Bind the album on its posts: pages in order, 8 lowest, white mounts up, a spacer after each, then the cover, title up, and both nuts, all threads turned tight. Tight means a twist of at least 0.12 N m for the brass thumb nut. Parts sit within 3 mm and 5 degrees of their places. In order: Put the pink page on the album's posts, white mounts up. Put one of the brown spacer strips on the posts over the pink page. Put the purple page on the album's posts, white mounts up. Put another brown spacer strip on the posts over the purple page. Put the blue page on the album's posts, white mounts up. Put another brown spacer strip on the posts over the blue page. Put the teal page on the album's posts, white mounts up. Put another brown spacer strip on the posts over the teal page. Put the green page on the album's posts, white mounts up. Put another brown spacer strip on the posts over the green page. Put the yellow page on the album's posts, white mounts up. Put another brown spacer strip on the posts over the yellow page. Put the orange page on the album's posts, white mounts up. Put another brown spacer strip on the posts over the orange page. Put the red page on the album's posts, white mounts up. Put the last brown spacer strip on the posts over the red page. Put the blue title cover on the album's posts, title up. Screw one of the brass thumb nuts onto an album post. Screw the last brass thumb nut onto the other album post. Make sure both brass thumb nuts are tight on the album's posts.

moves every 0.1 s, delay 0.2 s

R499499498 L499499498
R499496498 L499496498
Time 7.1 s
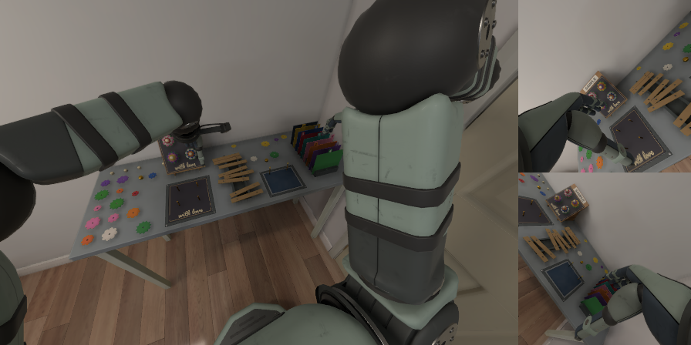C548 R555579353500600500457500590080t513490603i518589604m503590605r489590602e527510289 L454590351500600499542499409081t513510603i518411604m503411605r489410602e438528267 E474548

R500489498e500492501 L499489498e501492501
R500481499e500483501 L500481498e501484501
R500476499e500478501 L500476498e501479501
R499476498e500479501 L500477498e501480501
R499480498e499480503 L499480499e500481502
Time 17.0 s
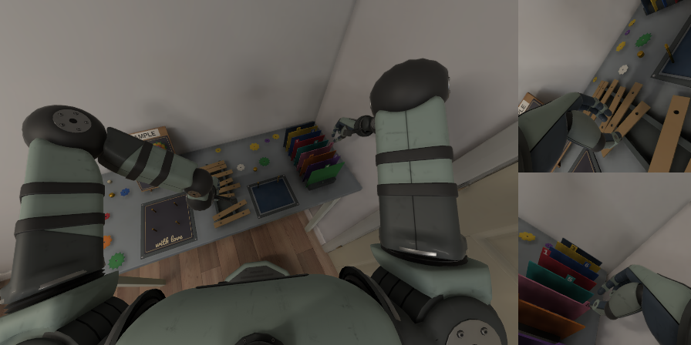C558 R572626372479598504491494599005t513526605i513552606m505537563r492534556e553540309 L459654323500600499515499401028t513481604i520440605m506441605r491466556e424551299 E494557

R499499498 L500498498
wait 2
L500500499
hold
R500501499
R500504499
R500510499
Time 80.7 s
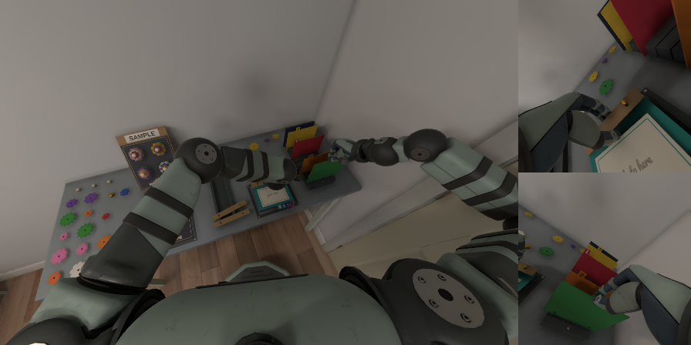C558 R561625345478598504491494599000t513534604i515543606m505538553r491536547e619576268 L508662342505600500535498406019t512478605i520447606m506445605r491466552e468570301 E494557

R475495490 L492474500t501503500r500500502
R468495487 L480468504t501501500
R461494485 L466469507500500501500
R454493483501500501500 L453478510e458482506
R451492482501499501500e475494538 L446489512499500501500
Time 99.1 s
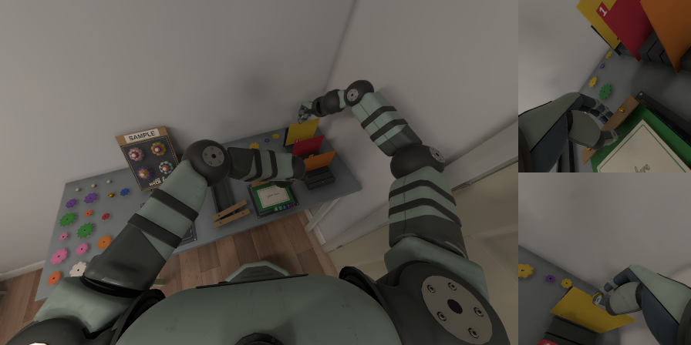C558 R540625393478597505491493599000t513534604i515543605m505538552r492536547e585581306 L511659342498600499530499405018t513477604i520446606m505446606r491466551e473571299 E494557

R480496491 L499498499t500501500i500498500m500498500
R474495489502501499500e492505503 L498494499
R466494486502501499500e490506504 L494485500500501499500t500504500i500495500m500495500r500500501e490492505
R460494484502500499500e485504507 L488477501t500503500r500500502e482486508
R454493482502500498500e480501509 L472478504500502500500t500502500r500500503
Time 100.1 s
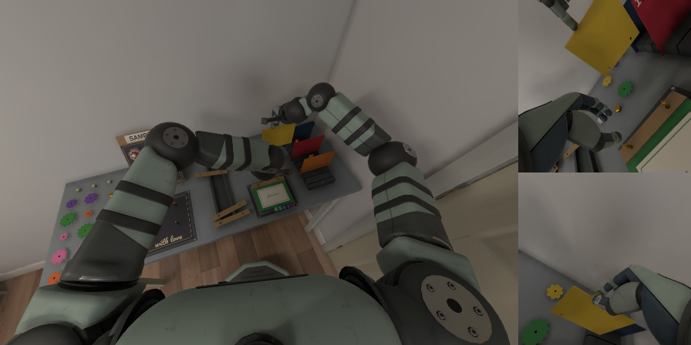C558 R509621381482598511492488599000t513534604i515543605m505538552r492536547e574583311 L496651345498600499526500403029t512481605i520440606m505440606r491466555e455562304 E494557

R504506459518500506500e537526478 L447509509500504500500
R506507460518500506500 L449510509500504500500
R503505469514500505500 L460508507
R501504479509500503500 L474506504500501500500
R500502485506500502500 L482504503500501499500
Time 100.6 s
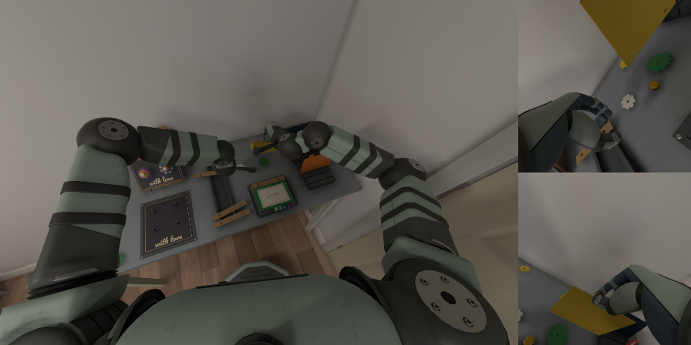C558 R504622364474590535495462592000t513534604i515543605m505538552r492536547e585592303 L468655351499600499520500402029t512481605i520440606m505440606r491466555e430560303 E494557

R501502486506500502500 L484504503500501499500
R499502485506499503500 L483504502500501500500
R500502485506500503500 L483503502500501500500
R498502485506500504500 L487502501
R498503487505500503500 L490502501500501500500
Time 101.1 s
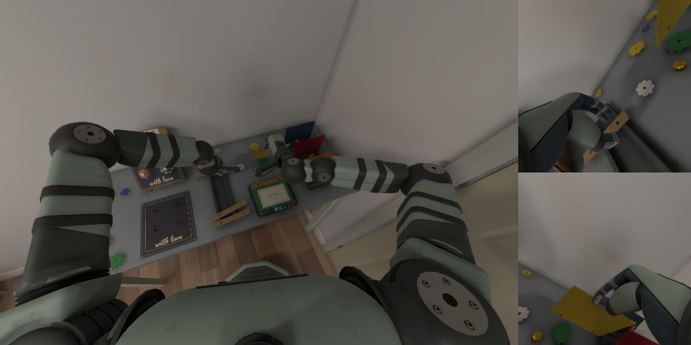C558 R505624355470583547496450587000t513534604i515543605m505538552r492536547e593588299 L458658353500600499518499402029t512481605i520440606m505440606r491466555e422561301 E494557

R503503490505500502500 L493502501e493505498
R502502490505500501500e479508510 L493501500
R503501489505500501500e485531502 L493501500
R500505485504500502500e493551491 L494501500501501500500
R497504485504499503500e503565474 L494500500
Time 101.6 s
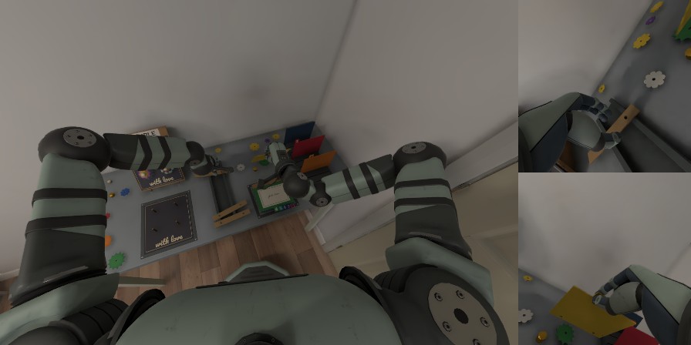C558 R505625350467577554498442581000t513534604i515543605m505538552r492536547e585581306 L452660354500600499516499401029t512481605i520440606m505440606r491466555e418562299 E494557

R503503488505501502500e511572458 L494501500
R511503484510503502500e509567451 L496500500
R511508472516502504500e503557449 L498500499
R508512463519501506500e502547447
R506513459520501506500e503537448
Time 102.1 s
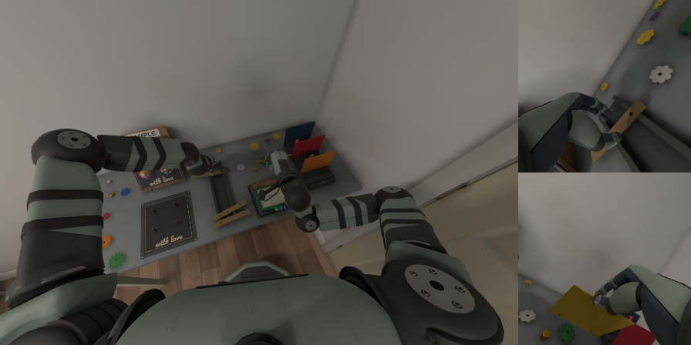C558 R506627344465571561501435576000t513534604i515543605m505538552r492536547e586612292 L449660355500600500516500401029t512481605i520440606m505440606r491466555e415562299 E494557

R505514459520501506500e501528452
R504515460520500507500e499523454
R504517461520500507500e497520455
R504518461520500506500e492518455
R504520464520501506500e486517455
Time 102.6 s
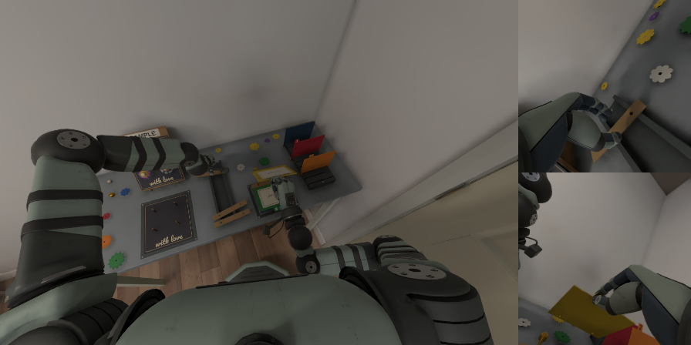C558 R510633325460542582511414549000t513534604i515543605m505538552r492536547e587631266 L449660355500600500516500401029t512481605i520440606m505440606r491466555e415562299 E494557

R504523468520501507500e478516455
R502523475517500506500e474515460
R501521484513500504500e472512468
R501514492508500502500e479507481
R501506497e490503492
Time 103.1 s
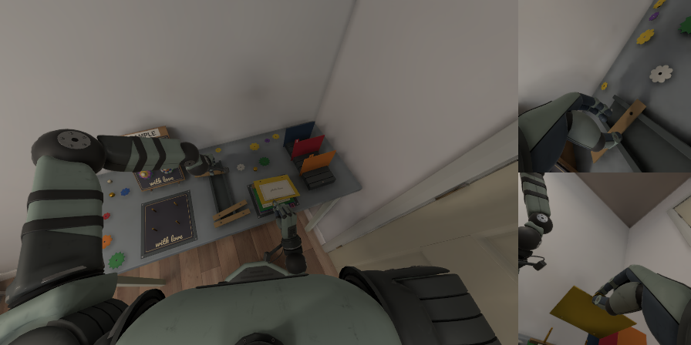C558 R512643308458507591521404518000t513534604i515543605m505538552r492536547e579640243 L449660355500600500516500401029t512481605i520440606m505440606r491466555e415562299 E494557

hold
hold
R500499499
hold
hold
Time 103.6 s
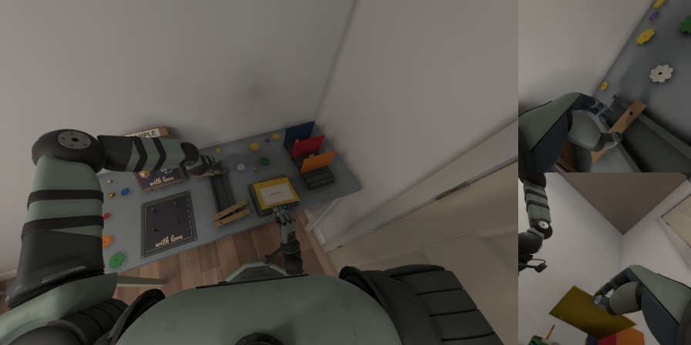C558 R512647306458500591523403511000t513534604i515543605m505538552r492536547e574641237 L449661355500600500516500401029t512481605i520440606m505440606r491466555e415562299 E494557

L501499499
hold
hold
L501500499
hold
R500500500501500499500 L500501499
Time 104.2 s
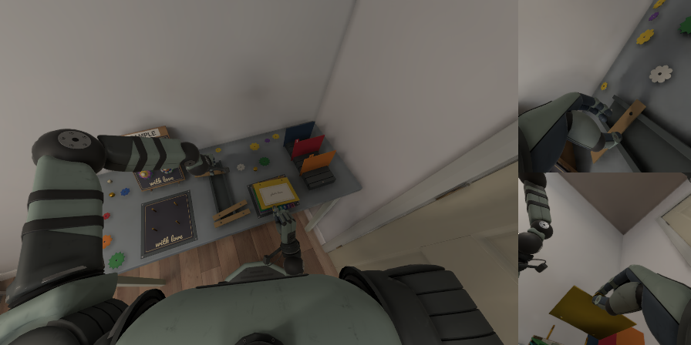C558 R512646306458500591523403511000t513534604i515543605m505538552r492536547e574641238 L449660355500600500516500401029t512481605i520440606m505440606r491466555e415562299 E494557

R499501505502498497500 L500504499
R498503509503497495500e502500507 L501509498499500499500
R497504512503498495500e499501505 L501512499
R497505510502499497500e495502502 L501512499500499500500t500497500i500504500m500504500
R498506505e494502499 L500507498t500494500i500507500m500506500
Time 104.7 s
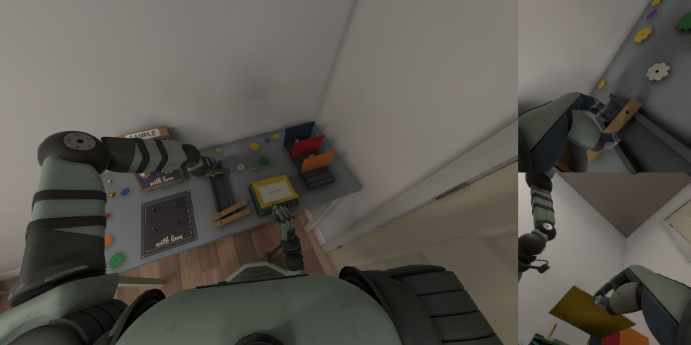C558 R511647309456500590518402509000t513534604i515543605m505538552r492536547e575641239 L450663355501600499516499401029t512481605i520440606m505440606r491466555e416564299 E494557

R500507501e493502495 L500502499m500506500
R500507499e493501494 Lt500495500i500507499m500507499
R500507499e492501494 Lt500501500i500507499m500507499
R500506500e493501495 Lt501496499i499503499m500502499
R500505500e495501496 Lr500500499
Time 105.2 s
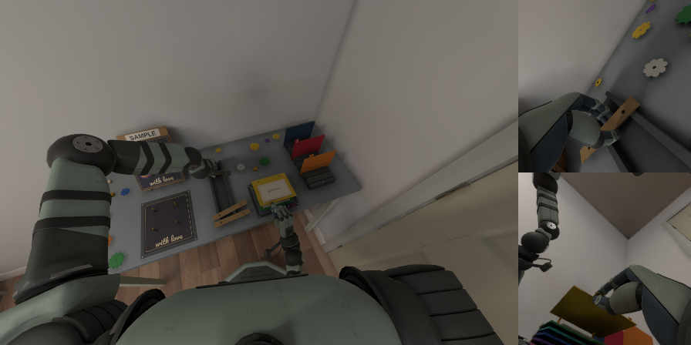C558 R510651311455499589516402507000t513534604i515543605m505538552r492536547e571642238 L450666355500600499516499401018t512477605i520447606m506447606r491466555e417566300 E494557

Re497501498 L500499499r500500498
R500501499 L500495499
L500488499t500495499r500500498
L500481499
L500479499
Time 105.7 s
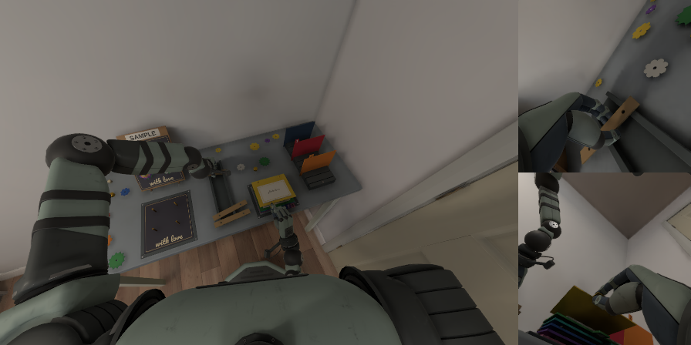C558 R510653312455500589516402507000t513534604i515543605m505538552r492536547e569643236 L450665355500600499516499401018t513477605i520447605m506447606r491466553e417566300 E494557

L500482499
L501490499
hold
L500499499
hold
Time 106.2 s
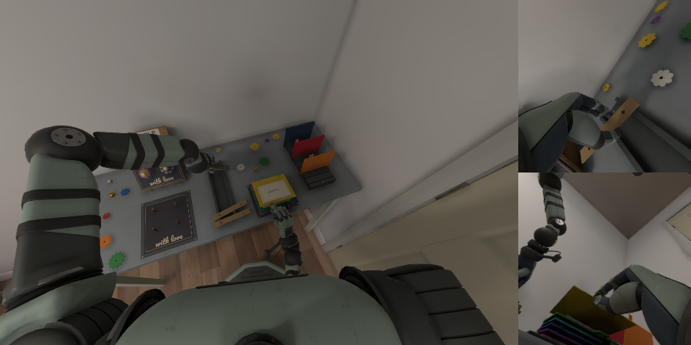C558 R510653312455500589516402507000t513534604i515543605m505538552r492536547e569643236 L450657355500600499516499401018t512477605i520447605m506446606r491466552e415560299 E494557

hold
hold
R501499500
hold
hold
R501500499
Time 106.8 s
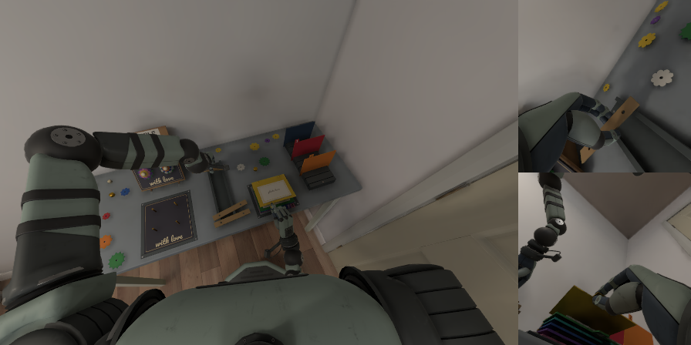C558 R511653312455500589516402508000t513534604i515543605m505538552r492536547e569643236 L450657355500600499516499401018t512477605i520447605m506446606r491466552e415560299 E494557

hold
hold
R500502499497500499500
R500506499493500498500
R500509498489500496500
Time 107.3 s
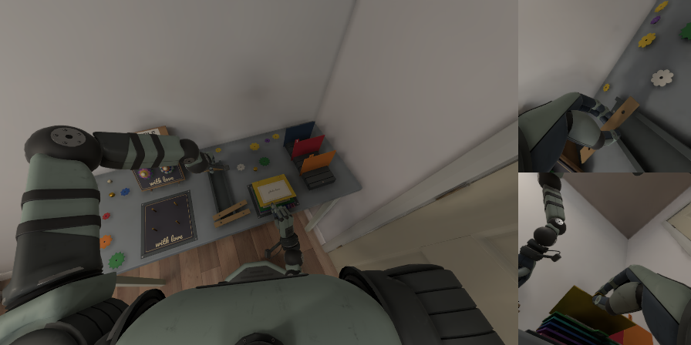C558 R511653312455500589516402508000t513534604i515543605m505538552r492536547e569643236 L450657355500600499516499401018t512477605i520447605m506446606r491466552e415560299 E494557

R501512498487500496500t503510496i501492497
R501510498489499496500t501505499i500496499
R500506498493500498500t500499500i500500499
R500502499497500499500i500500499
Rt500499500i500501500
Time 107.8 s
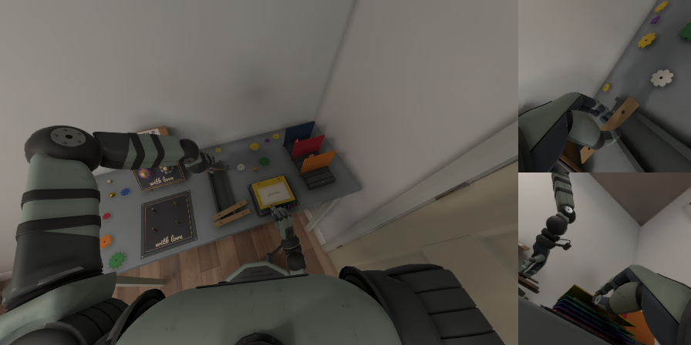C558 R511659312455519587510404526000t514534604i514544606m505538552r492536547e576640236 L450657355500600499516499401018t512477605i520447605m506446606r491466552e415560299 E494557

R501499496i500501500
R502499491t500499500i500502500
R505498485500500500500t500495500i499506500m500500501r500499501
R506496481499500499500t500495500i499506500m500500502r500499504e511494488
R506488484494500498500m500499506r500498505
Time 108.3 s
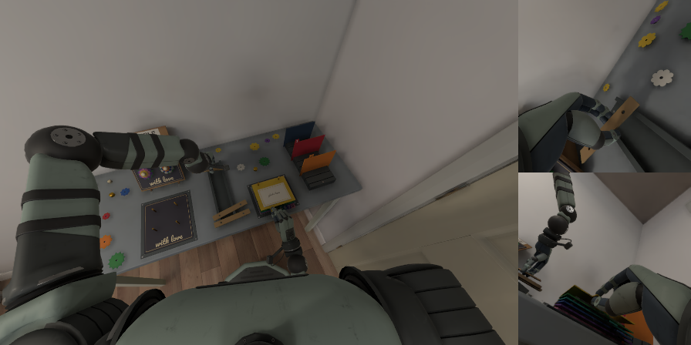C558 R511659309456521587510404528000t513531604i514546605m505538552r492536547e577640235 L450657355500600499516499401018t512477605i520447605m506446606r491466552e415560299 E494557

R504478491488500497500m500497506r500499505 L501499499
R507474505484500495500m500499506r500499504 L503499499
R511474520481500494500i499501500m500501503r500500503 L506499499
R515474532481500495500m500501503r500500502 L511498498500499500500
R517475538481500495500e527480526 L517497497
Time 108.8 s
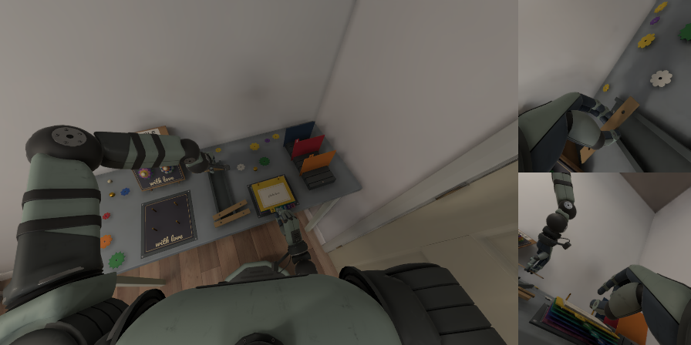C558 R515651307458539582504411545004t513527604i513552605m505536560r492533554e589634234 L451657355500600499516499401018t512477605i520447605m506446606r491466552e416560299 E494557

R518476540481500495500r500500501e524479529 L524495495500498500500
R518477540480500495500m500500501e523476534 L530494494499498500500
R518478540480500495500e524469540 L537494493499497499500
R518478540480500495500e527457543 L542494493499496500500
R518481535482500495500 L542494493500497500500
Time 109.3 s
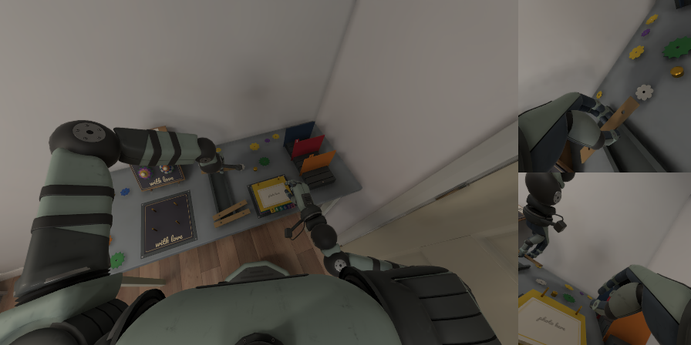C558 R524640326462569562497432573005t513527604i513552605m505536562r492534555e603623248 L462655353500600498519498402018t512477605i520447605m506446606r491466552e423560302 E494557

R516485528486501496500 L537494494500497500500
R513488523488501496500e515452527 L533494493499497500500
R512488522489500497500e508457526 L531495493499497500500
R514489524488501497500e502465526 L531496494
R515490524487501497500e496475526 L532497494500498499500
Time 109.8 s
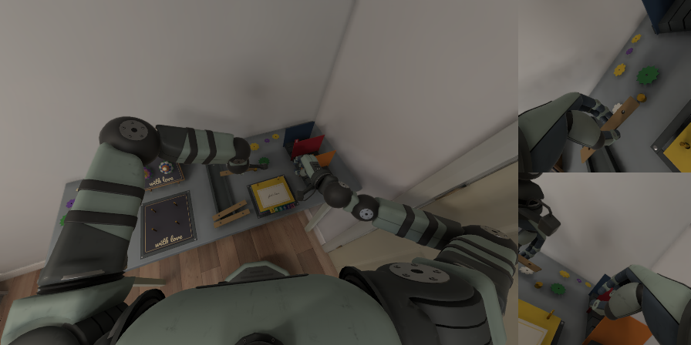C558 R532632342468585541493454589005t513527604i513552605m505536562r492534556e614599266 L482653350501600497525497403018t512477605i520447605m506446606r491466552e440561305 E494557

R518490525486500496500 L535497494500497499500
R524493527483500495500 L542498493499496500500
R527496523481500495500 L547500492499496500500
R523503510484500496500 L540504492
R514508498489500497500 L526506494500498500500
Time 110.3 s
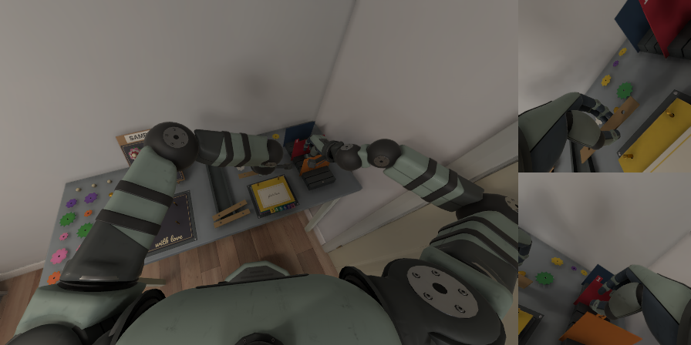C558 R543627355474595519491479597005t513527604i513552605m505536562r492534556e613586278 L502652347501600496530495405018t512477605i520447605m506446606r491466552e458563304 E494557

R505507495494500498500 L510503497
R500502497 L501500498
hold
hold
hold
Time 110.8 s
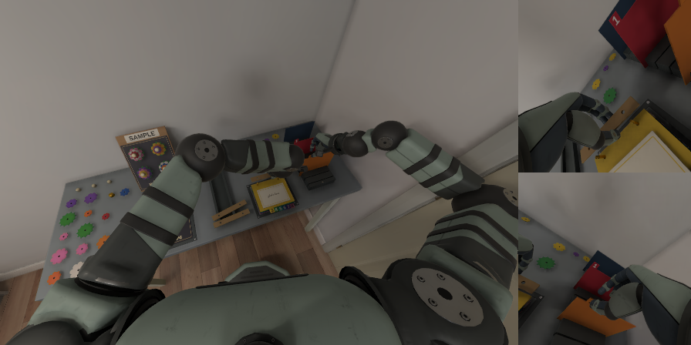C558 R548630356477597505491493599005t513527604i513552605m505536562r492534556e611584282 L511654345501600495532495406018t512477605i520447605m506446606r491466552e470567300 E494557

R500504499500501499500 L500500496
R499508498t499501500i500499500 L500501493501500500500
R498512498t499505500i500495500 L500502491
R498512499 L500503491500499501500
R499508499t500505500i501495500 L500503494
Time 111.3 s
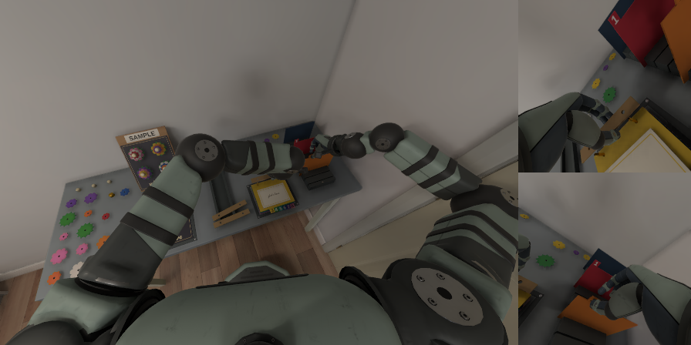C558 R548632356478597505491493599005t513527604i513552605m505536562r492534556e610584282 L511654344501600496532496405018t512477605i520447605m506446606r491466552e470567300 E494557

R499503499t500505500i500495500 L500504497
Rt500504500i500495500 L499504499
Rt500505500i501495500 L498504499
Rt501504498i501495498 L498503499
Rt501508496i501492496m500500498r500500498 L499503499
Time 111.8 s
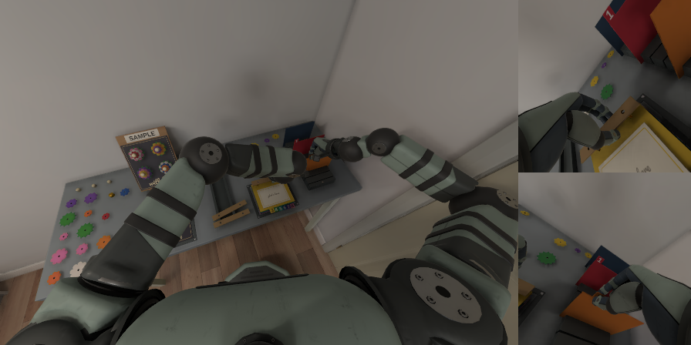C558 R548636356478597505491493599000t512533605i514546606m505536562r492534556e610586282 L511656342500600496533496406018t512477605i520447605m506447605r491466552e472568300 E494557

R499496499t502511495i502489495m500500497
R499492499r500500497
R499483499m500500497
R499477499m500500497r500500498e497495505
R498477500r500500498e498496505
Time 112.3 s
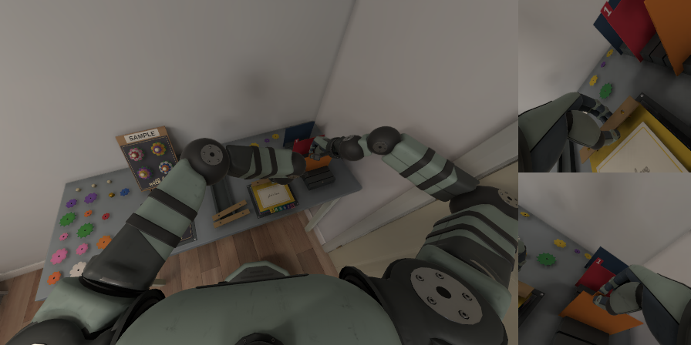C558 R548634356478597505491493599000t513535604i514544605m505537560r492534553e610585282 L511657342500600496533496406018t512477605i520447605m506447605r491466552e472569300 E494557

R498482499m500500497r500500498
R499489499
Rm500500498r500500498
Rm500500498r500500498
R499499499
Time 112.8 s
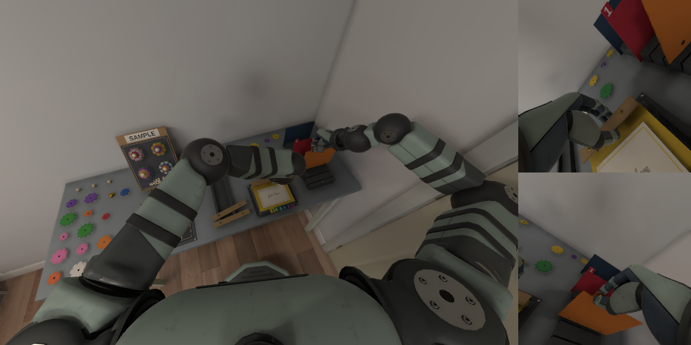C558 R548625356478597505491493599000t513535604i514544605m506537555r492534550e610583284 L511657342500600496533496406018t512477605i520447605m506447605r491466552e472569300 E494557

hold
Rm500501499r500501499
hold
R498499499 L498499498
hold
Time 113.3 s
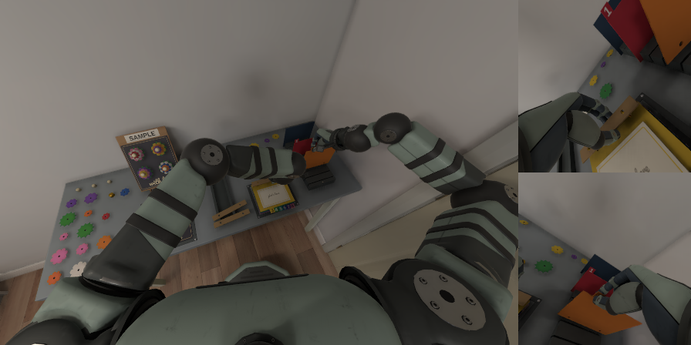C558 R548625356478597505491493599000t513535604i514544605m506537553r492534548e610582284 L511657342500600496533496406018t512477605i520447605m506447605r491466552e472569300 E494557

Rr500501499
hold
hold
L499502500497500499500
L499505500494500498500t500497499i500501500
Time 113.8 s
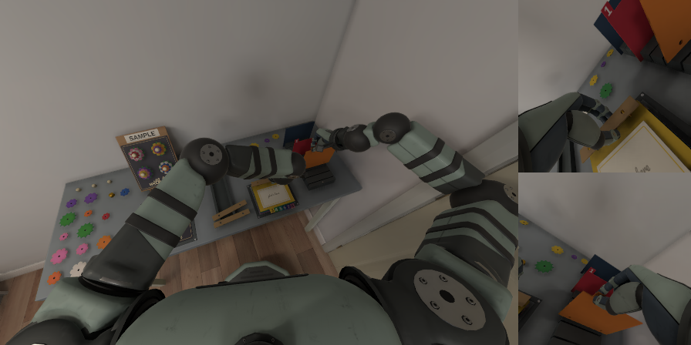C558 R547625356478597505491493599000t513535604i514544605m506538553r492535547e610583284 L511657342500600496533496406018t512477605i520447605m506447605r491466552e472569300 E494557

R499498498 L499506500494500498500t500499500m500501500
L498504499496500498500t500501500i500499500m500499500
R498497497502500500500 L498502499498500499500
R496496494505500501500 Lt500501500i500499500m500498500
R494497491507500502500 L500497498t500501500i500499500m500498500
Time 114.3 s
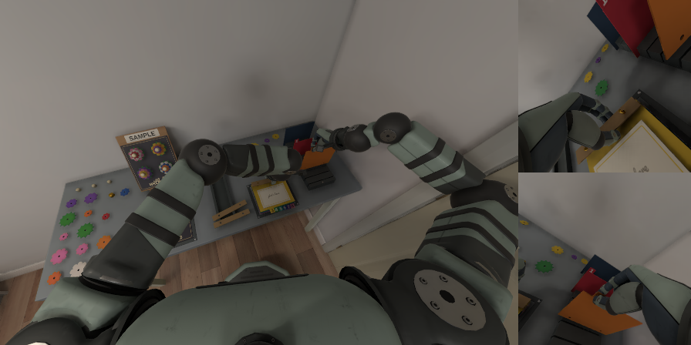C558 R547625356478597505491493599000t513535604i514544605m506538553r492536547e610582284 L511660342503599488533488406019t512478605i520446606m506446606r491466552e471571300 E494557

R492498488509500503500 L499492497i500499500
R491501485511501503500 L494482495501499500500t500504500i500495500m500495500e491492503
R488503483513501504500 L487475491501498500500t500503500i500495500r500500502e484486505
R486504481515500505500 L476477483502497501500t501502500e480479505
R484505479516500505500e511509473 L467484475503496501500m500499500r500500502e480473502
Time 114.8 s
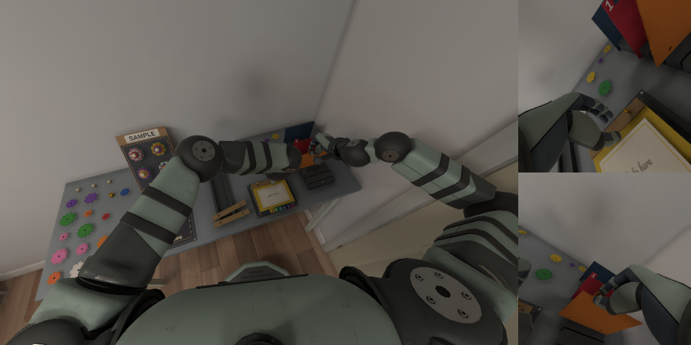C558 R544625351474594520493477597000t513535604i514544605m506538553r492536547e613583278 L510655341503599488534488407025t512480605i520443606m506442606r491466552e469569301 E494557

R486506480516500505500e507515476 L465493473503496501500r500500502e484473500
R487506482515500505500e502522481 L467500476503496501500e490477498
R488505484514500505500e497530485 L468504477502496501500e493484499
R487506483515501505500e490543485 L465506475502496501500e494486498
R487508481518501506500 L460509471503495501500t500499500e494491499
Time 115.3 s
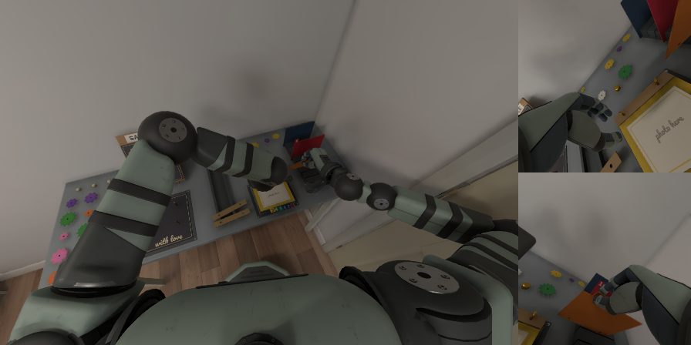C558 R537628343467583544496452588000t513535604i514544605m506538553r492536547e618589266 L494650330502600493540493409029t513482605i520441606m506440606r491466555e460556303 E494557

R486510479520501506500 L457511469504495501500e496496500
R485510478521502506500 L458512468503495501500e502498499
R484510478521502506500 L464510473503496501500
R485511478520502506500 L473508480502497500500
R485511479520501506500 L485505488501498500500
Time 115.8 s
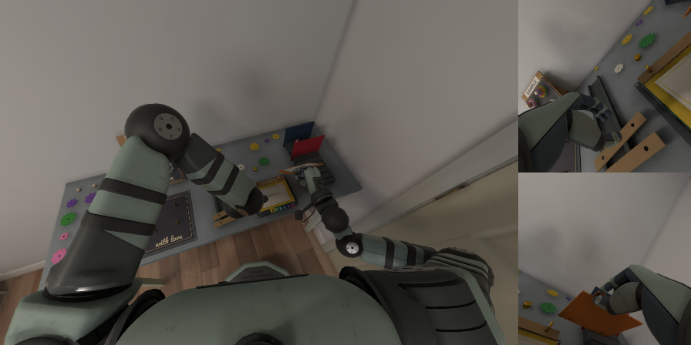C558 R530632333460562568504427568000t513535604i514544605m506538553r492536547e610612257 L473656315501600499548498412028t513481605i520441606m506440606r491466556e458552302 E494557

R484511479519501506500t503510496i501490496r500501500 L493502495
R484512479519501506500
R484512479520501506500
R483512478520501506500e466525483
R482511478519500506500e462525477
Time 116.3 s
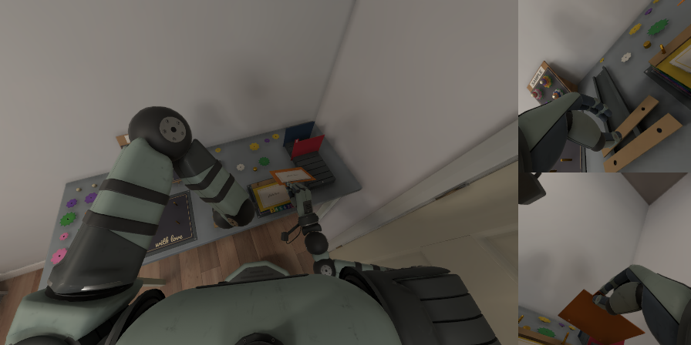C558 R522637323457530585514409539000t514535604i514544605m506538553r492536547e597628249 L468657311501600500550500413028t513481605i520441606m506440606r491466556e458553302 E494557

R480514474516500505500e461521469
R477516470511500503500e462517470
R477515470e469511476
R480512474502500500500e476506478
R487508484e485503484
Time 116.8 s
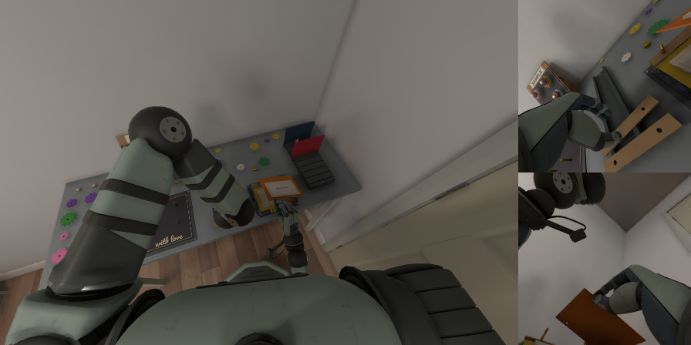C558 R512644310456503590521403513000t514535604i514544605m506538553r492536547e578639236 L468657312501600500550500413028t513481605i520441606m506440606r491466556e458553302 E494557

R495503493
R499500499500500500500t501509497
hold
hold
R500499499
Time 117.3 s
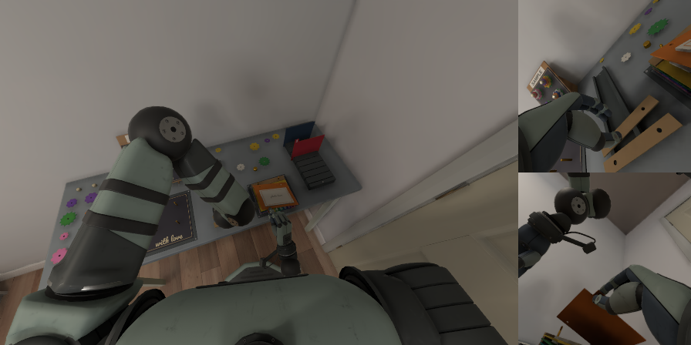C558 R508647305457502590522403512000t514535604i514544605m506538553r492536547e572641230 L468657312501600500550500413028t513481605i520441606m506440606r491466556e458553302 E494557

hold
R501500499
R501500499
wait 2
R499500501502499497500 L500503499
R499501504505497493500 L500506499
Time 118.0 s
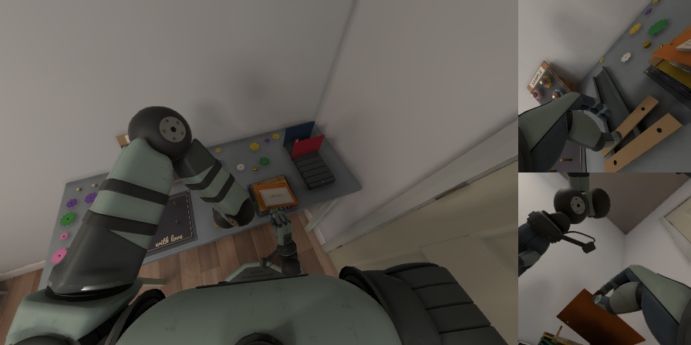C558 R508647305457502590521403513000t514535604i514544605m506538553r492536547e572641230 L468657312501600500550500413028t513481605i520441606m506440606r491466556e458553302 E494557

R499501507508496488500t500510496 L500510499499501501500
R498502509509495487500 L500512499
R497503509507496490500 L500513499
R497504508504498494500 L499511499
R497505504 L499507499
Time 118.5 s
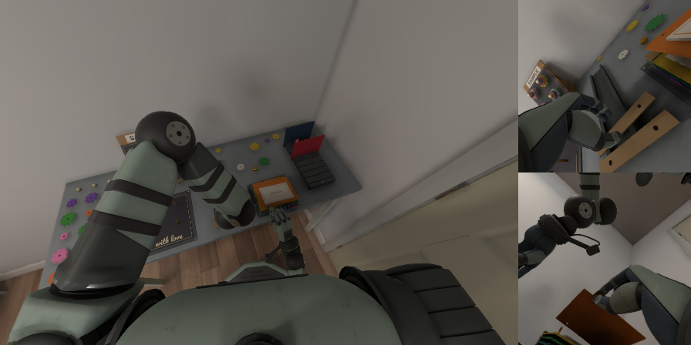C558 R508647308452500588507400504000t513535604i514544605m506538553r492536547e576640236 L468661312500600499549499413028t513481605i520441606m506440606r491466556e459557303 E494557

R498506501 L498503500
R499507500 L497500503
R499508500 L496499505
R499507500 L496498505
R499505500 L498498502499500500500
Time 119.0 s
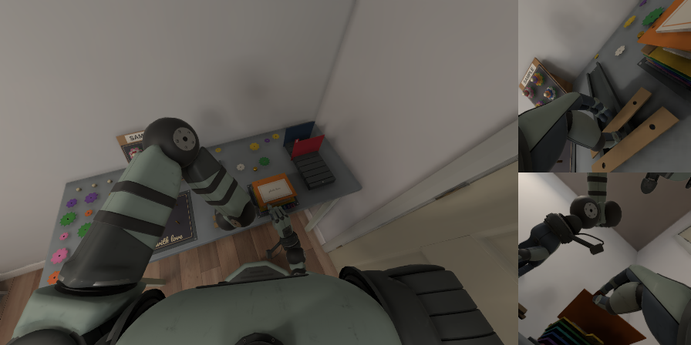C558 R507650310451499587502400500000t513535604i514544605m506538553r492536547e575641239 L468665312500600499549499413028t513481605i520441606m506440606r491466556e459560304 E494557

L500497499
L501497497
hold
L500499498
hold
